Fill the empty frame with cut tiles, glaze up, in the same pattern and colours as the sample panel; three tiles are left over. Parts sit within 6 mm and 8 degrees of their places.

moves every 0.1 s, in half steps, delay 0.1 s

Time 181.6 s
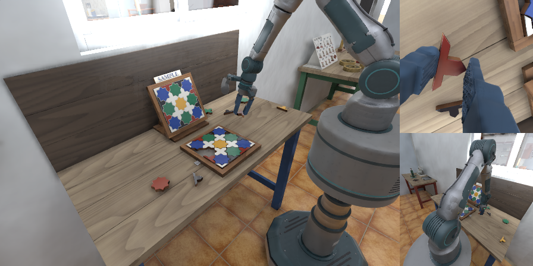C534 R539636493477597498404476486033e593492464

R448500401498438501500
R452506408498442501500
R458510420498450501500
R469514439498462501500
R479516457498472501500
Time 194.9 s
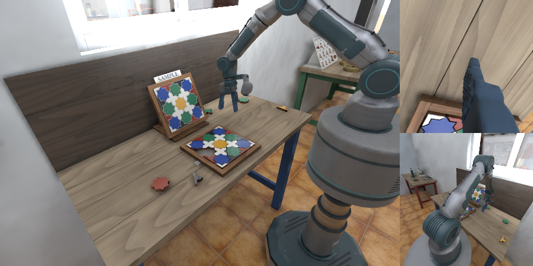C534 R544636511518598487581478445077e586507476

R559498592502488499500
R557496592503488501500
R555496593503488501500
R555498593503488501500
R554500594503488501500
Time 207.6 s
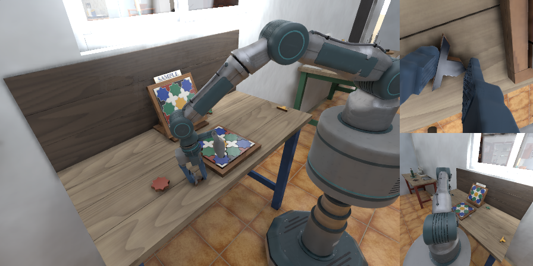C534 R496650397524597504595476517033e557530407

R502476499
R502460508500496500500
R502450519500492500500
R504446540500484500500
R504454564502474499500
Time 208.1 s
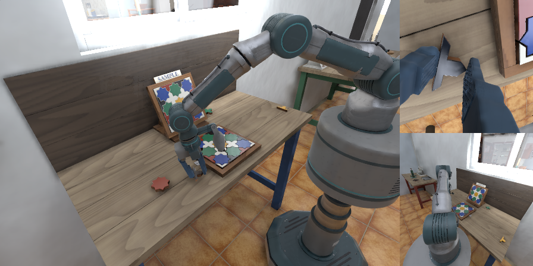C534 R496641399523597505595476521033e559523409

R502468583502468499500
R503484590500466500500
R504494591500464500500
R504498591502464499500
R502502583503466501500
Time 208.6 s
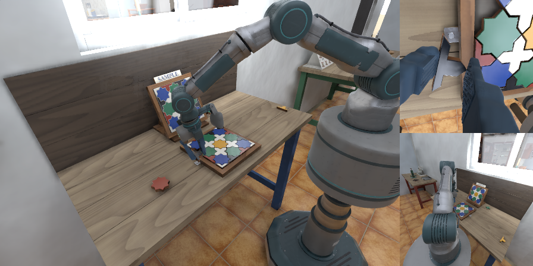C534 R496636422521597511584476548033e561518419

R504508573501470502500
R505512557501476502500
R503516543503482501500
R503514525502490499500
R503510512
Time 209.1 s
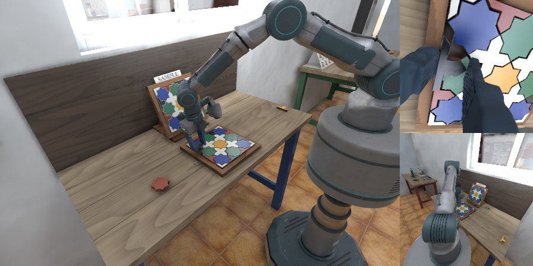C534 R496640438518597517571476566033e560519426

R502502504501498502500
hold
hold
R501502497500502500500
R500506496
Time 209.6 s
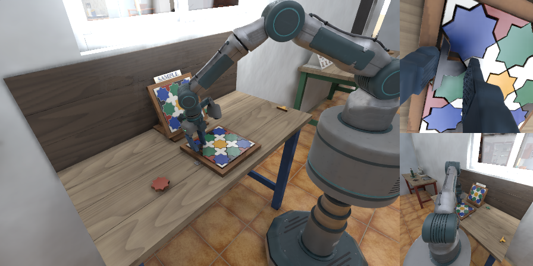C534 R496641439517597517571476567033e560519426

R503512496
R503512496
R504512498
R502508499
R503506501
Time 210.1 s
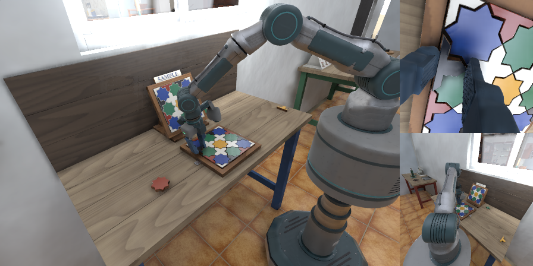C534 R496645438518597517571476566033e559522426

R503502501
hold
R502498499500500500510
R502498499500500500506
hold
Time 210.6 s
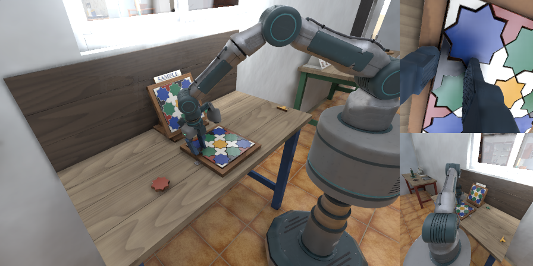C534 R496646439518597517571476566034e559523426

hold
R504496498
R504488500
R503476501
R502458504
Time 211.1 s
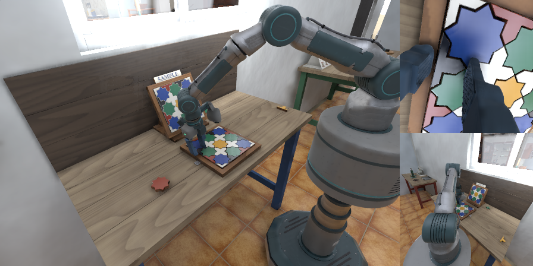C534 R496644439518597517571476566039e559521426

R503442507500500500540
R504428518500500500540
R506416531500500500540
R504410547500500500537
R505410557
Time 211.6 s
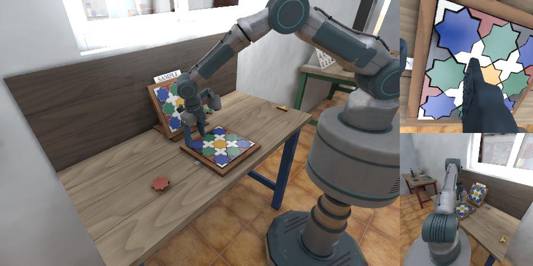C534 R496627444517597517571476566088e565510429

R506420559
R507434557
R505450548
R505464538
R503476525
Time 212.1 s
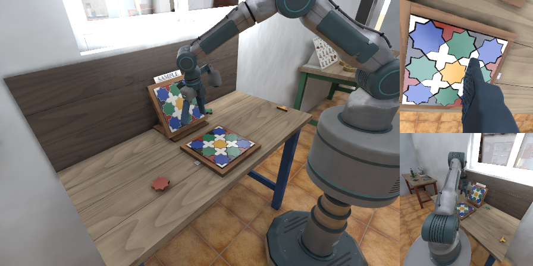C534 R497610458517597516571476566090e570504436

R504484514
hold
hold
hold
hold
